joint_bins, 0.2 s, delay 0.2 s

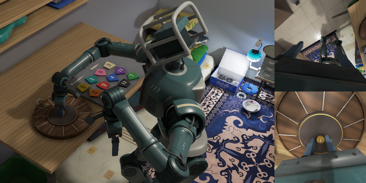R joints 65 48 -78 89 -106 82 -125, 494 -270 50, 1 0 -100, 25 97 0, 34. L joints 122 63 -85 118 -59 111 -118, 329 259 387, 0 0 -100, 0 -100 0, 110. Torso joints 375. Base. Camera 495 1154 1412, -20 -73 -65, -98 21 6

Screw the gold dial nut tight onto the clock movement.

128 128 128 127 129 128 124 79 128 128 128 128 128 128 128 255 128 128 128 128
